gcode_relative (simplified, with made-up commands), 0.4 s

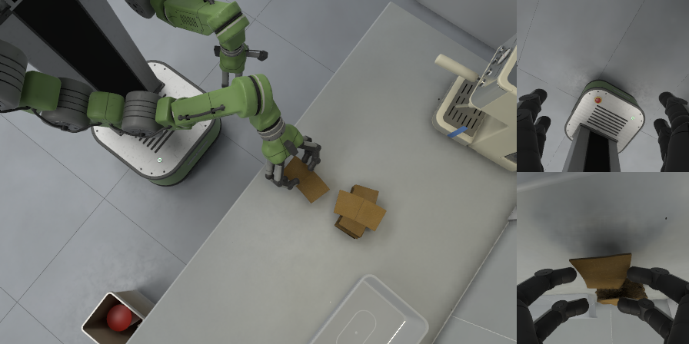R 670 51 852, 66 -12 -74, 17 99 0, 52, tips 19 -35 133, 18 33 132, -18 23 129, -18 -24 129. L 339 207 729, 0 0 -100, 48 -88 0, 126, tips 18 74 147, 18 -74 147, -18 -74 147, -18 74 147. Camera 695 -131 1702, -13 14 -98, 80 60 -2

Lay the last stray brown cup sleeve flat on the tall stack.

T1 G91 G1 X0.5 Y-0.2 Z32.9 A0.0 B0.0 C0.0 S36.7
T2 G91 G1 X-0.1 Y0.0 Z0.0
